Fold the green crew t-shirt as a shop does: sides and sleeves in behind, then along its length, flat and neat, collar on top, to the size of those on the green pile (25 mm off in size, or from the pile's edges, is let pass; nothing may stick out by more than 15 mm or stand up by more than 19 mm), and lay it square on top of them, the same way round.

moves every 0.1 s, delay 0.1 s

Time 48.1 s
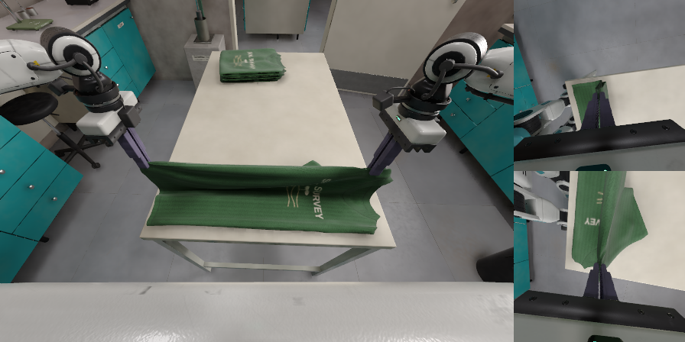C555 R576601318500599489505511599005e624529267 L423601325499599490505510599004e376528274 E500555

R500485484e504493492 L499485484
R500486484498500500500e505495491 L499485484
R499486483 L499486483499500500500
R499485483 L500486483
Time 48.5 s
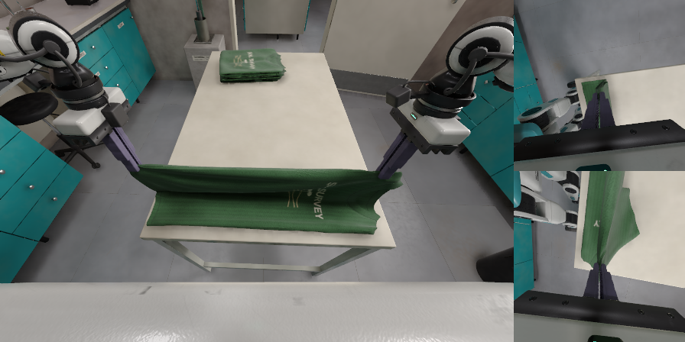C555 R576593310500599488505512599005e627526262 L423593317499599489505511599004e373525268 E500555

R499485484499500500500 L500485483
R500486484 L499485484499500500500
R500486483 L499486484498500500500
R500486484498500500500 L500486484
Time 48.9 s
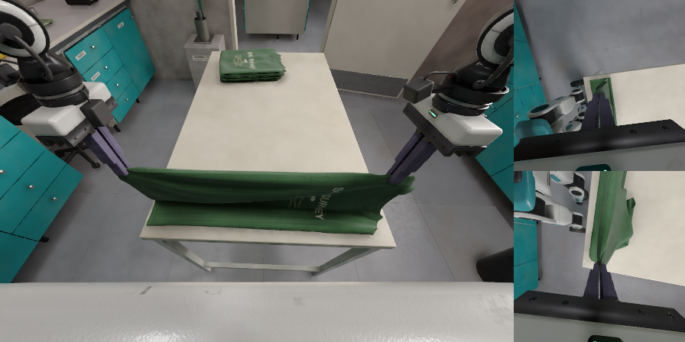C555 R575587302500599488505512599005e629525257 L422587310499599488505512599004e370524264 E500555

R500486484 L500487485
R499488486 L499488486
R499489487 L499489487
R500491490 L500491489
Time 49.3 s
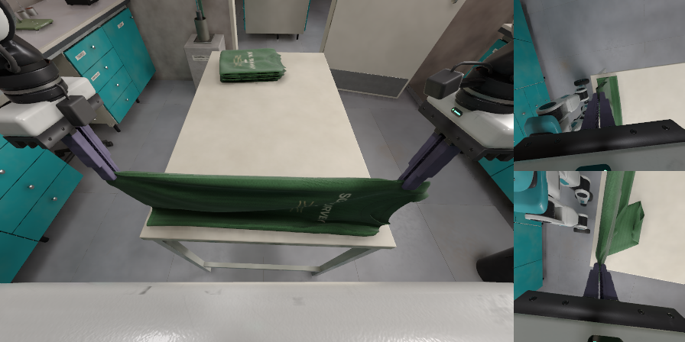C555 R575581296500599487505513599005e630524254 L422581303499599487505513599004e368523260 E500555

R500493492499500500500 L500493492499500500500
R500495494 L499495494
R500496496 L499497496
R500498498 L500498498499500501500
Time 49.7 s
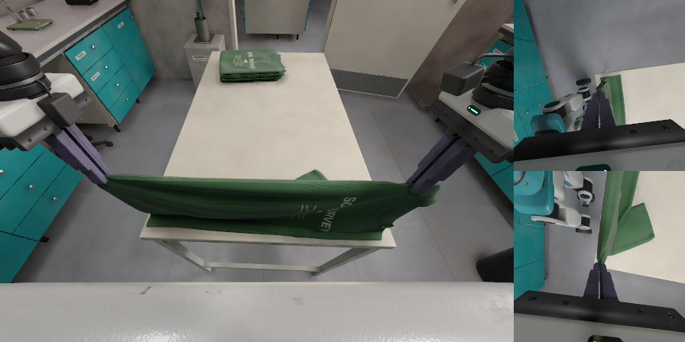C555 R575578293500599486505514599005e630524253 L422578300499599486505514599004e368523259 E500555

R500500499499500500500
hold
hold
hold
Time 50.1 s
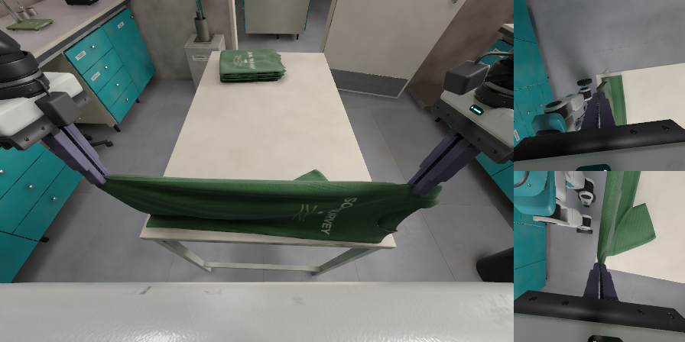C555 R575578292500599485505515599005e630524253 L422578299499599486505514599004e368523259 E500555

hold
hold
hold
hold
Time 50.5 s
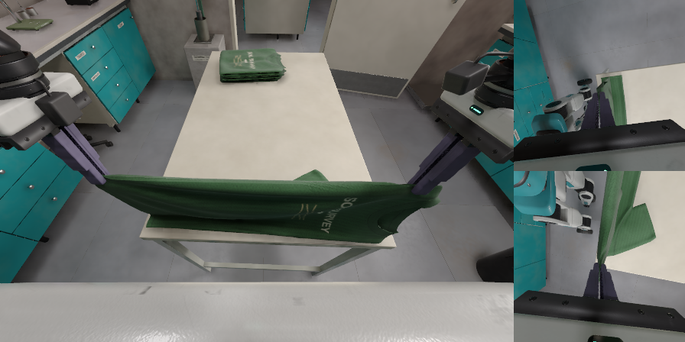C555 R575578292500599485505515599005e630524253 L422578299499599486505514599004e368523259 E500555

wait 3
R500501502 L500502502
R501503504499500500500 L500504504499500499500
R501505507 L500505506
R501506509499500500500 L500505509499500500500
R501506512 L501505512499500500500
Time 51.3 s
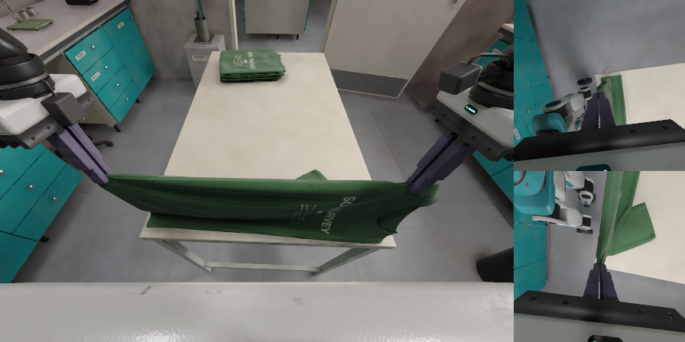C555 R575579294499599484505516599005e630524255 L422580302500599485505516599004e369523261 E500555

R500506515499500500500 L501505514
R500505516 L500505516
R500505516 L500505517500500500500e507496511
R501505516500500500500 L501506516499500500500
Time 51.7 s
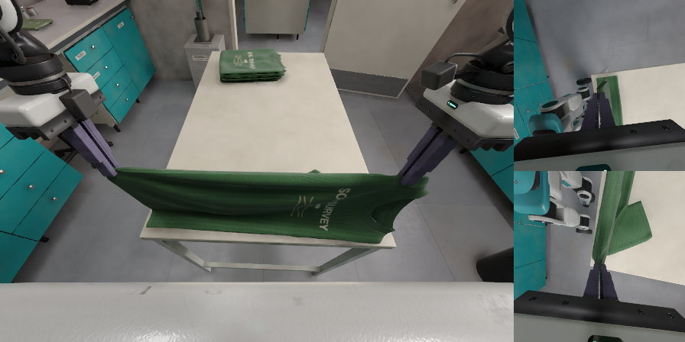C555 R575582301499599483505517598005e627525259 L422582308500599483505517598004e372522266 E500555

R501506515e495498509 L501506515
R501508513e495497508 L500508513
R500509512499500500500 L500509512
R500510511 L500511511500500500500
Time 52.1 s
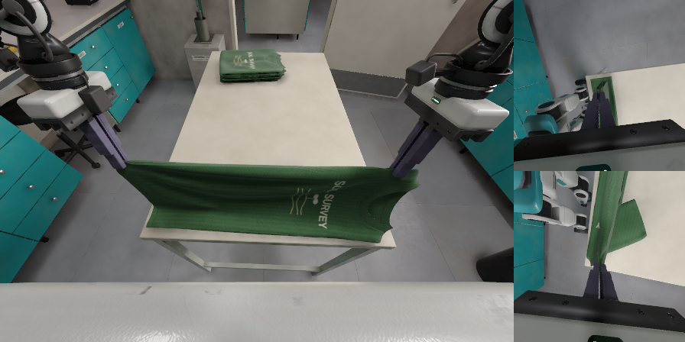C555 R576585307499598483505518598005e625524263 L423586314500598482505518598004e374523270 E500555

R501512511 L500512511
R501513511 L500512510
R500513510 L501513510500500500500
R500514509 L501514510
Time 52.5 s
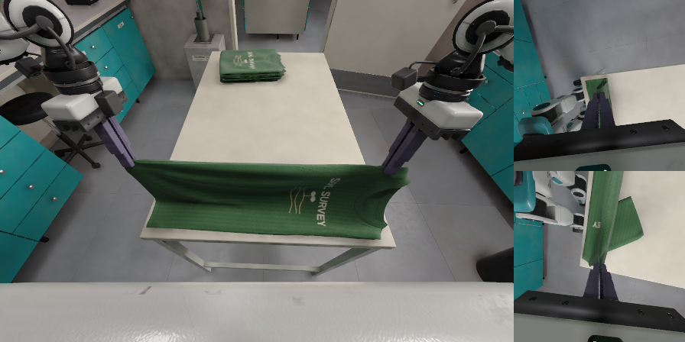C555 R576591312499598482505518598005e624526267 L423591319500598482505518598004e376524274 E500555

R501515509500500500500 L500515509
R501515509499500500500 L500515509499500500500
R500515509 L500516509
R500516509 L500516509
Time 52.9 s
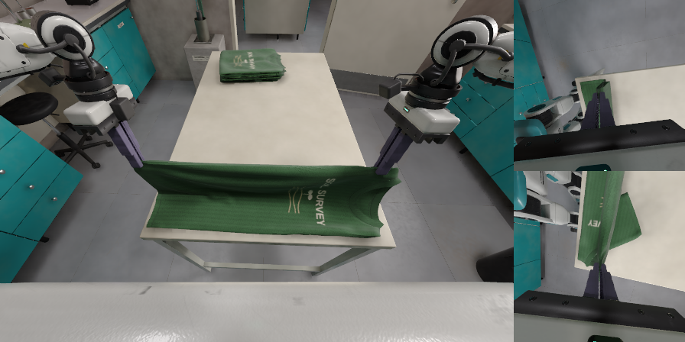C555 R576597316499598481505519598005e622527269 L423597323500598481505519598004e378526276 E500555

R501516509 L500515509
R501515509500500500500 L500515509
R500514509499500500500 L501515509
R500514510 L501514510500500500500
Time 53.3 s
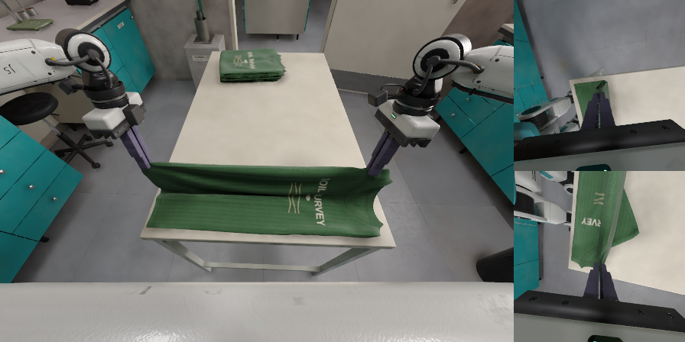C555 R576604320499598480505520598005e619531273 L423605327500598480505520598004e381530280 E500555

R500513510 L500513511
R501512510 L500512511500500501500
R501511511 L500511511
R501510513499500500500 L500510512499500500500
